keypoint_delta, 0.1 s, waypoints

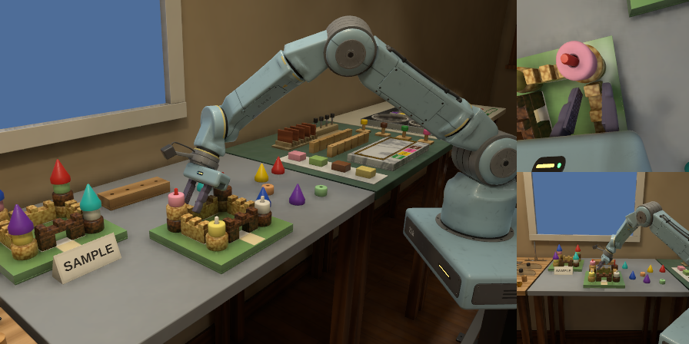R -155 375 870, -36 83 -43, -77 0 64, 31. Camera 439, 0 33 95, 100 -1 0

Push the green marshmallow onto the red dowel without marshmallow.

R504461503500500500500500500
